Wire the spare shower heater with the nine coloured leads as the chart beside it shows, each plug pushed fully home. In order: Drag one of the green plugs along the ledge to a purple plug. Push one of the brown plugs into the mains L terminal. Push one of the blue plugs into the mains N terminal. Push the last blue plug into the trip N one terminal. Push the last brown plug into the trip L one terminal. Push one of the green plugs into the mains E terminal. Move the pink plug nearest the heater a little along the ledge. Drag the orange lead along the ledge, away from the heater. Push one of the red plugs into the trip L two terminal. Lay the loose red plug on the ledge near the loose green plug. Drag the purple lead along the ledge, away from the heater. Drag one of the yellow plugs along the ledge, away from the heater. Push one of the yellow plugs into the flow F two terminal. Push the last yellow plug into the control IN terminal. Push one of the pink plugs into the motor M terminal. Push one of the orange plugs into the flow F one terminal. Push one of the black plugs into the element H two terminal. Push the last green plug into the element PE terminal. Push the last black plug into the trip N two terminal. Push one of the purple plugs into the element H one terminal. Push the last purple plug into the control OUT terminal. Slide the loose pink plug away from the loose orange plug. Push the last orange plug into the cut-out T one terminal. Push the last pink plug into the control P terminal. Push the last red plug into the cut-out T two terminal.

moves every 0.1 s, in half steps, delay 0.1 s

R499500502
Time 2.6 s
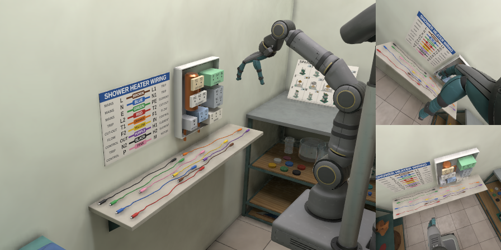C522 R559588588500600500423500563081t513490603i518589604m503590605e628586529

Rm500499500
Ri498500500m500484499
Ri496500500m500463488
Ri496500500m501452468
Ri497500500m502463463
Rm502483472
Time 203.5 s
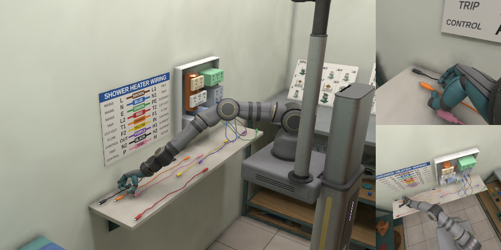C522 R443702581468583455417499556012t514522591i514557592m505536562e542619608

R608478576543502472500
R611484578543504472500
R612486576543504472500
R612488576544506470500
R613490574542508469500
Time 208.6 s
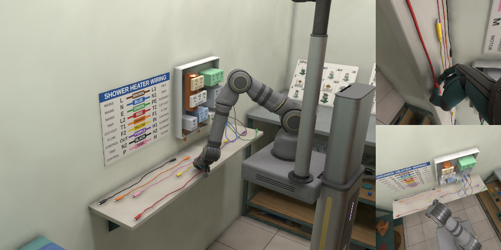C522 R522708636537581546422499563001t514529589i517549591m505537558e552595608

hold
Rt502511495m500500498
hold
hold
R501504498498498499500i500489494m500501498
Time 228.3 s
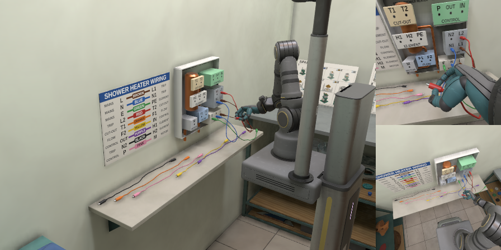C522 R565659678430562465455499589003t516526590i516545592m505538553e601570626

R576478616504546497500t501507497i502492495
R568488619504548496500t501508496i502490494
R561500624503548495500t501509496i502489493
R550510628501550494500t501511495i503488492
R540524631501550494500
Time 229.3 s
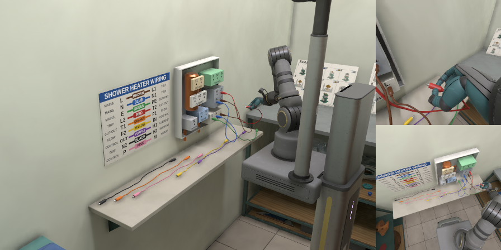C522 R582665728428568513517500598003t516526590i516545592m505538553e596580644

R471586608496548494500
R464592603496548494500
R458598598496548494500
R454604589496550494500
R449608580496550494500
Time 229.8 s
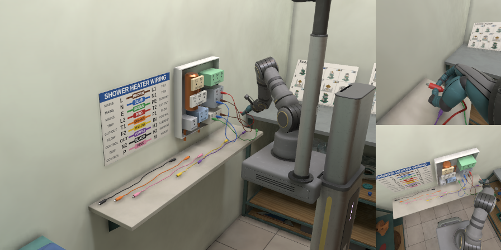C522 R577683750438571532547501588003t516526590i516545592m505538553e585597655

R450610569498550495500
R453606555500546496500
R455598540502540496500
R465584525501530498500
R474568512
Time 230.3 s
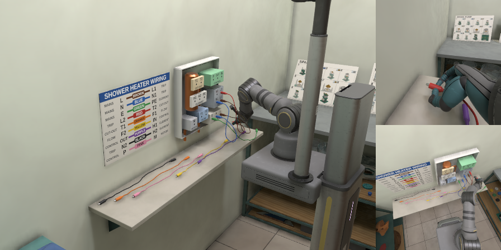C522 R570702761451573548571500571003t516526590i516545592m505538553e570623656

R485548504
Rt500509496i502490493
Rt500505498i501493496
Rt500503499i501494497
hold
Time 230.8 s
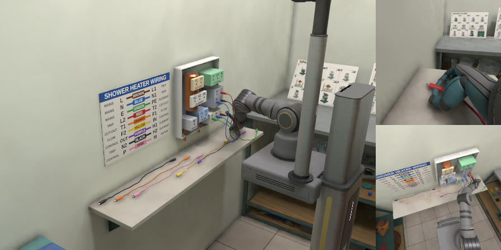C522 R568708762453573550573500568003t515526590i516545592m505538553e568631655

hold
Rt500503499i501495497
Rt500501499i500499499
Rt500499500i500501500
Ri500501500
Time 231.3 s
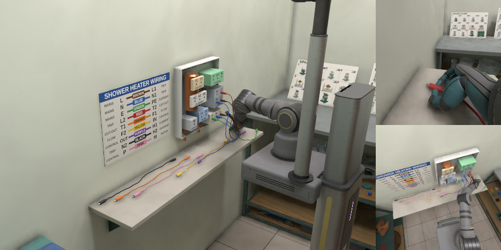C522 R568708762453573550573500568004t515526590i515547593m505538553e568631655

Rt500497500i500501500
Rt500497500i500502500
Rt499493501i499508499m500499502
Rt499495500i499510499m500499505
Rt499498500i499508499
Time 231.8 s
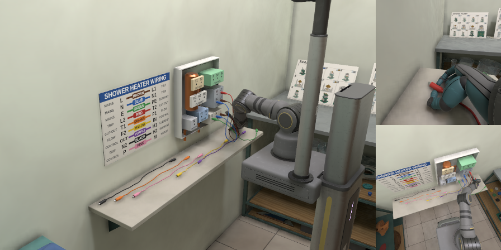C522 R568708762453573550573500568014t515519591i515554592m505538554e568631655

Rt499502500i499503500m500500505
Rt500503500m500500505
hold
Rt500503499i500497499m500499503
Rt500501500i500500499
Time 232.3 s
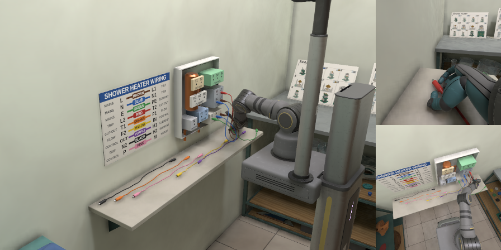C522 R568708762453573550573500568013t514522591i514556592m505537561e568631655

hold
Ri500501500
hold
hold
R502494501
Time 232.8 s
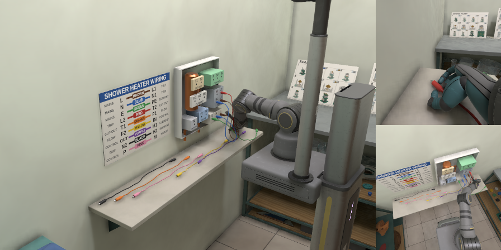C522 R568708762453573550573500568012t514522591i514557591m505536562e568631655

R509472504501494498500
R520444510503486499500
R537414507505474498500e554402522
R550394498505462498500e581376522
R558382473507454499500e595360511
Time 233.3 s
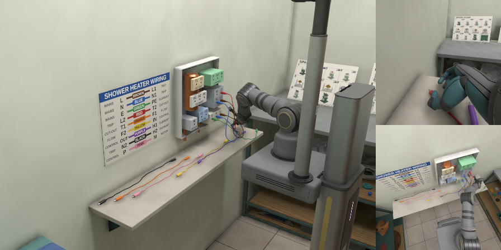C522 R572698763449573546566498575012t514522591i514556591m505536562e574618658

R560382447506450501500e597358494
R555388420505450503500e588366475
R550398400505450503500e576378460
R544410384503452504500e566390448
R537420371502454505500
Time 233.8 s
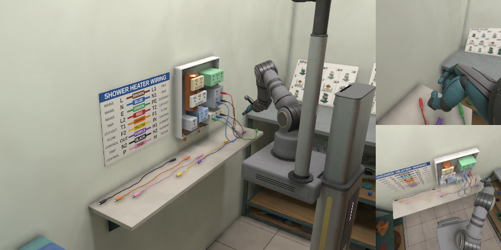C522 R583676748437571532539494592012t514522591i514556591m505536562e590593654

R527432364500454504500
R518440360500454504500
R505452355497454505500
R495460352497454505500
R482472352496452504500
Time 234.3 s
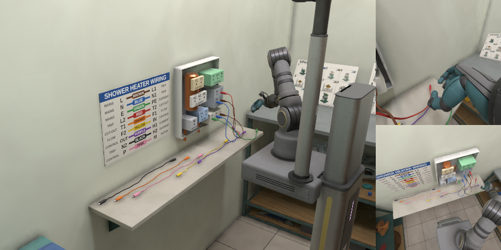C522 R586665721428569512510494599012t514522591i514556591m505536562e599578641

R470482353496450504500
R460492355494450504500
R448502358494450504500
R435512365494450504500
R423522372493448501500
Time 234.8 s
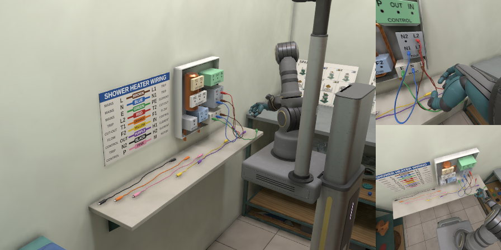C522 R578663692427567486478496598012t514522591i514556591m505536562e602571631

R410532384493448501500
R398542396494450499500
R387554413495450497500
R380562427496452496500
R376570445498454495500
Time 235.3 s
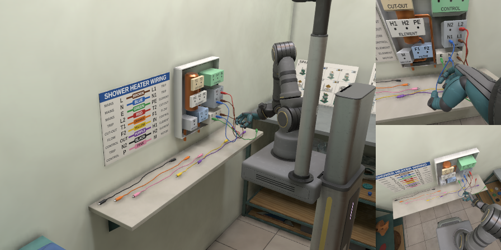C522 R559671671437567461447500585012t514522591i514556591m505536562e596573633

R371576458501456494500
R372584474504458493500
R375588487505458494500
R388590500507462495500e421582548
R404586508509468496500
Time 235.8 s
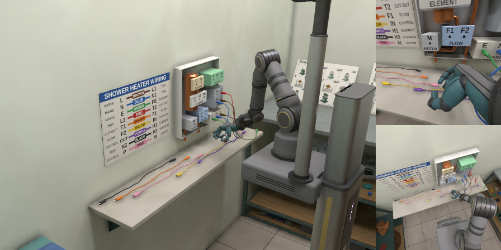C522 R535687665454570445424502565012t514522591i514556591m505536562e582585643

R428578509508478497500
R450568506507486499500
R471546504504492500500
hold
hold
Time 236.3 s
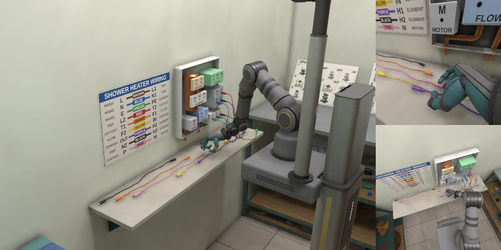C522 R525700666461573443417500556012t514522591i514556591m505536562e574597648

hold
hold
hold
hold
R501500503
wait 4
R492504489
R481510475500498500500
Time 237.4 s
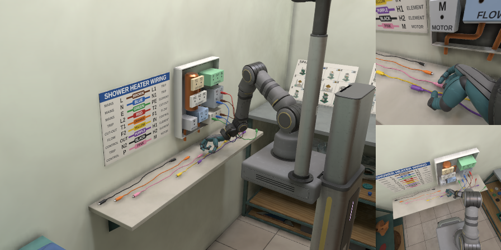C522 R525700666461573443418500557012t514522591i514556591m505536562e574597648

R469518458500494500500
R461522447
R461528447501494498500
R467530454
R478528469
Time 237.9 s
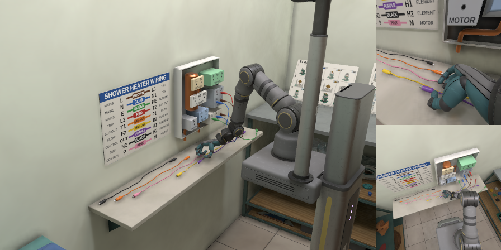C522 R518705657463573442416500554012t514522591i514556591m505536562e570599647

R487524482500498500500
R495518493
R497514496
hold
hold
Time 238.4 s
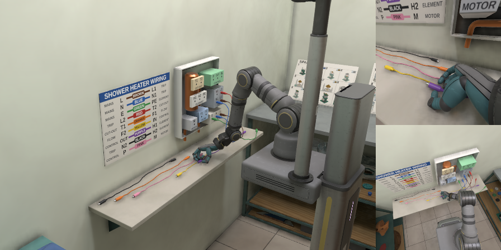C522 R517708655464573442415500553012t514522591i514556591m505536562e568602647

R500502500
hold
Rm500501501
hold
Rt500503500i500498501
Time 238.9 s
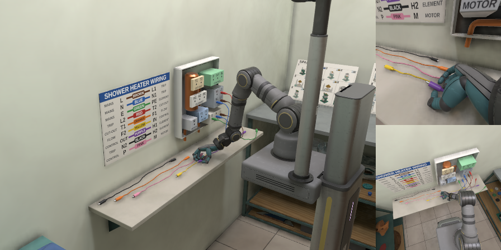C522 R517708655464573442415500553012t515522591i514556591m505537562e568602647

Rt500505500i500496501
Ri500495500
Ri501495500
Rt500499500i501495500
Rt500497500i501495500
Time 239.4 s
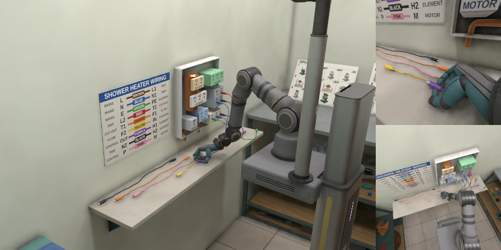C522 R517708655464573442415500553005t515526591i515551592m505537562e568602647

Ri500495500
Ri500495500
Ri500495500m500499500
Ri501495499
Ri501495499
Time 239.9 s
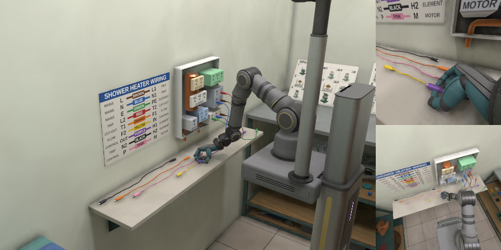C522 R517708655464573442415500553005t515523591i516545592m505536562e568602647

Rt500504499i501497498
Rt500509497i501493495m500500498
Rt500514494i502489492m500500497
Rt501514493i503487491
Rt501513494m500500497
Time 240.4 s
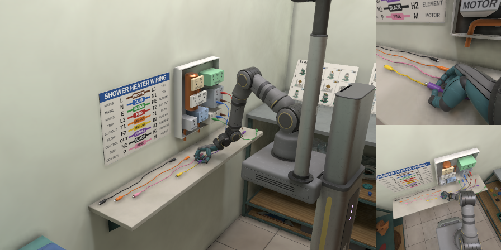C522 R517709655464573442415500553002t515526590i516545592m505536560e568602647

Rm500500497
hold
Rm500500497
hold
hold
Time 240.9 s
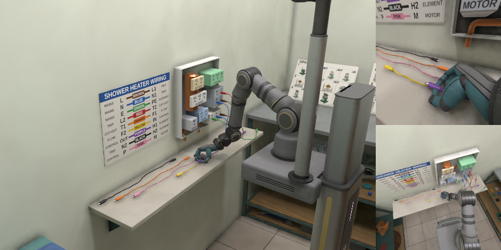C522 R517709655464573442415500553002t516526590i516545592m505537556e568602647

Rm500500498
hold
hold
R500496500m500501498
R500492500
R501484498
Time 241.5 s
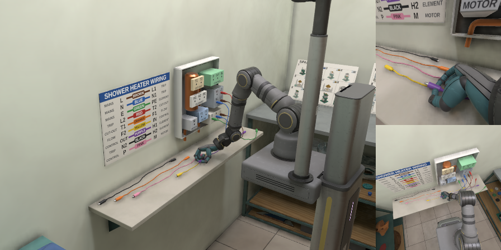C522 R517708655464573442415500553002t515526590i516545592m506537553e568602647

R503476495t500509496i502490494
R504470491t500506498i502493496
R504468487
R504474487
hold
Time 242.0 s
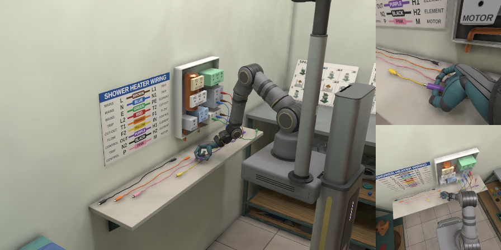C522 R517703653464573442415500553003t514526591i520544592m506538553e570597645

R502492496
hold
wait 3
R501498498t503506497i497492495
R505492494
R513486482500502500500
